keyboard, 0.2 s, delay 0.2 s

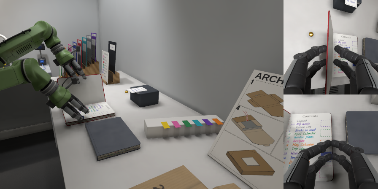R -236 337 667, 57 76 31, 47 0 -88, 0, tips 18 -5 146, 18 8 146, -18 9 146, -18 -4 146. L -295 242 846, 53 85 2, 47 -27 -84, 15, tips 18 15 147, 18 -15 146, -18 -15 146, -18 15 146. Base. Camera 379, 1 35 94, 100 -2 0

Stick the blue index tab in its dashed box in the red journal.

R> d2 s2 z5 thumb 0 -11 2 index 0 10 2 middle 0 10 1 ring 0 -12 2 L> x1
